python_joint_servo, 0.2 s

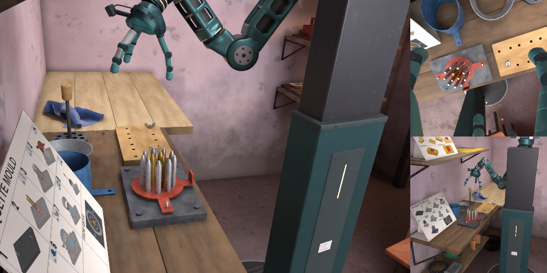R joints -71 23 116 31 -100 142, 172 443 320, 5 18 -98, 54 -83 -12, 148, tips 0 -85 152, 73 42 152, -73 42 152. Torso joints 826. Base. Camera -745 740 539, 80 -45 -39, -46 -89 8
arm.servo_j([-1.241, 0.408, 2.031, 0.541, -1.742, 2.486])
arm.gripper.move(0.148)
arm.move_thumb(0.000, -0.085, 0.152)
arm.move_index(0.073, 0.042, 0.152)
arm.move_middle(-0.073, 0.042, 0.152)
torso.move(0.826)
base.move(0.000, 0.000, 0.000)

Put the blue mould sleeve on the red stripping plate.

arm.servo_j([-1.241, 0.416, 2.036, 0.542, -1.752, 2.492])
arm.move_thumb(0.000, -0.085, 0.153)
arm.move_middle(-0.073, 0.043, 0.152)
torso.move(0.804)
